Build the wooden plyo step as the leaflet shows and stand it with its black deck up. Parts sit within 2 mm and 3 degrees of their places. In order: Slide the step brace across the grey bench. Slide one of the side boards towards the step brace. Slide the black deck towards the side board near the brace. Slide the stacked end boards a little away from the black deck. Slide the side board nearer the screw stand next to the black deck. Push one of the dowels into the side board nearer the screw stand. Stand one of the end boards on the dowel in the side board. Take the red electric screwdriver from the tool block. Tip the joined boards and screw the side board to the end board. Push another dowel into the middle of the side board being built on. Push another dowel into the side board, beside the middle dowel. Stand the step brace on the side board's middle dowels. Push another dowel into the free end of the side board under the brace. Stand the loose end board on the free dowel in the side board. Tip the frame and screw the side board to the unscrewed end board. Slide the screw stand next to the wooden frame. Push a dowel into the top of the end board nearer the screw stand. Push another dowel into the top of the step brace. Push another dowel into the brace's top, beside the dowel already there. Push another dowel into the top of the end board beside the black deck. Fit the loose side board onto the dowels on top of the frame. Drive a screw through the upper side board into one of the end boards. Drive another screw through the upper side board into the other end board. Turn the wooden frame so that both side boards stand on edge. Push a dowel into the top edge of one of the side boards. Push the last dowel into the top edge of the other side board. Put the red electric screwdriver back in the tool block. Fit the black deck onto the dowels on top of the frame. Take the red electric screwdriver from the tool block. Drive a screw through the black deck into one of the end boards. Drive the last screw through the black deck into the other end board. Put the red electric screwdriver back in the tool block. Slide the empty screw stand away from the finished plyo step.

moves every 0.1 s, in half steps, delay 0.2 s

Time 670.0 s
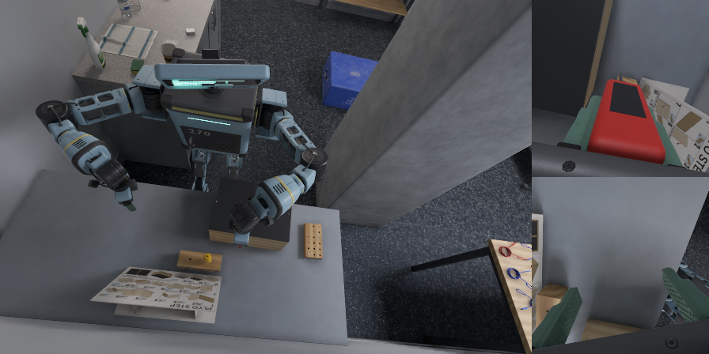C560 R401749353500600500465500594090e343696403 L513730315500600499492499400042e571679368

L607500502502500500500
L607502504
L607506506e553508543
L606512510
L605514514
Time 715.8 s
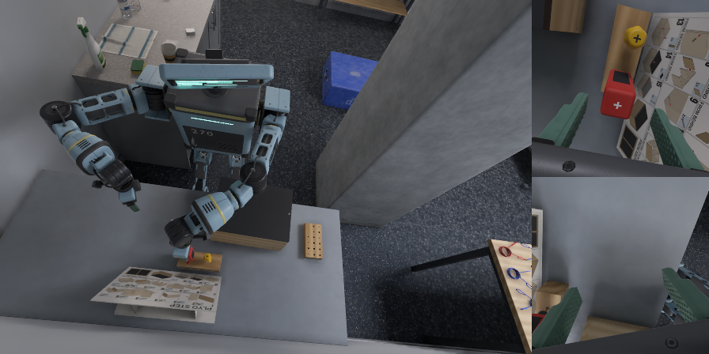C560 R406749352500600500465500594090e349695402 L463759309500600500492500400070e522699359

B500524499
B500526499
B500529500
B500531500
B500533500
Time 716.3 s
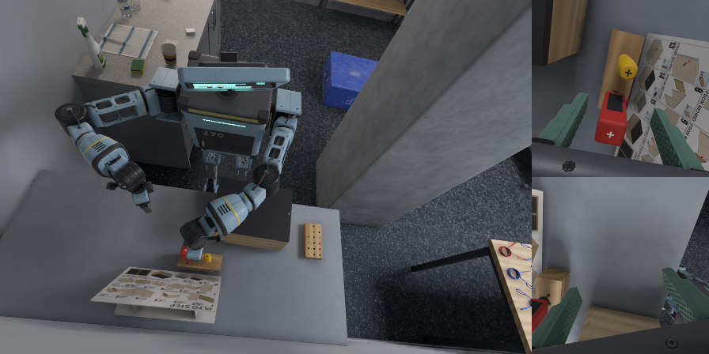C560 R417749351500600500465500594090e359695402 L474759308500600500492500400070e532699358

B500534500
B500536500
B500537499
B500538499
B500538500
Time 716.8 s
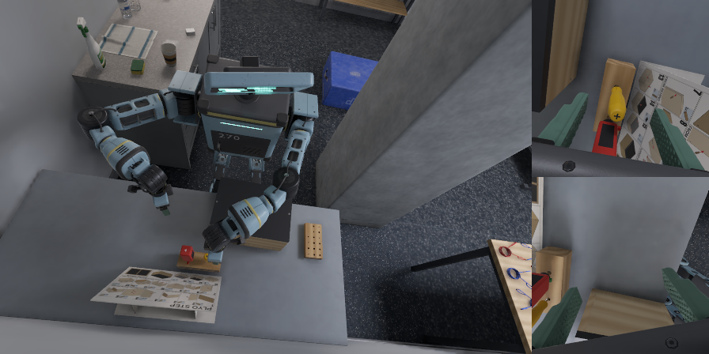C560 R436749350500600500465500594090e378695400 L492759306500600500492500400070e551699357

B500538500
B500538500
B500538500
B500537500
B500537499
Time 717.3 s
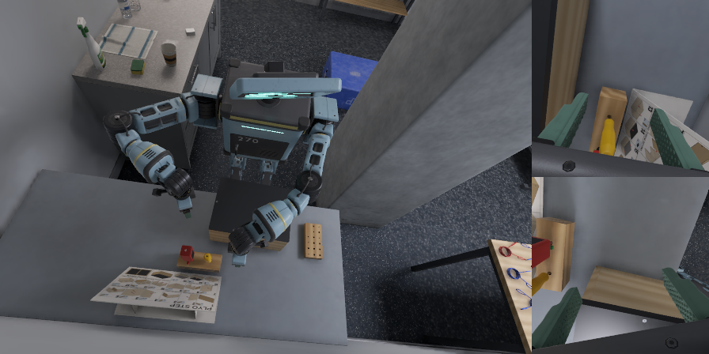C560 R459749348500600500465500594090e403695399 L515759304500600500491500400070e576699355

B500536499
B500534500
B500532500
B501530500
B501528500
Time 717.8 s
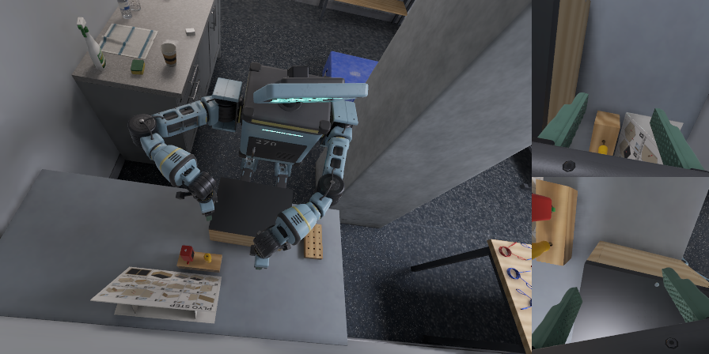C560 R477749347500600500465500594090e419695397 L533759303500600500491500400070e592699353

B500526500
B500524500
B500521500
B500518500
L498500500 B500515499
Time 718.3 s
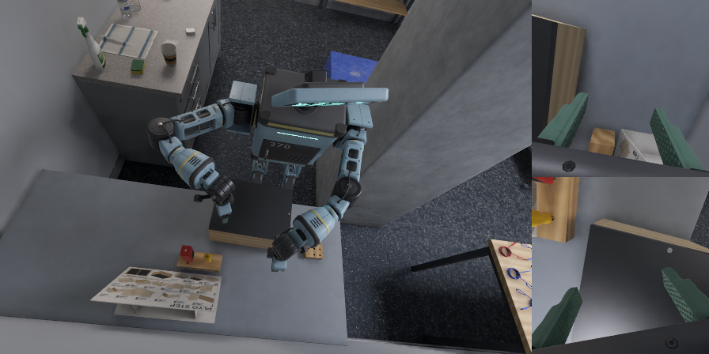C560 R493749345500600500465500594090e436695396 L550759302500600500491500400070e609698352

B500511499
B500508500
B500506501
hold
hold
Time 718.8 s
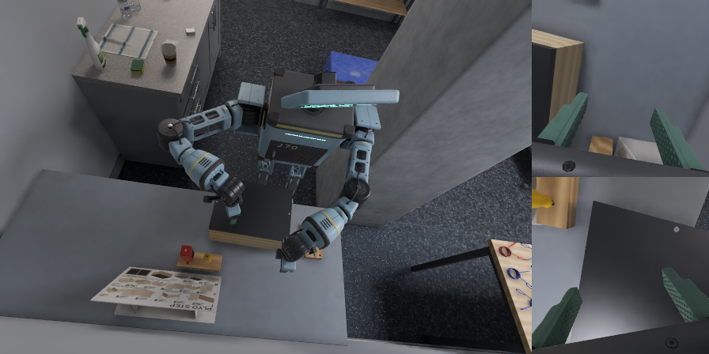C560 R500749345500600500465500594090e442695395 L556759301500600500491500400070e615698351

hold
L519506510498510498538
L545512523497520495500
L567518531495530495500
L580520539493538495500
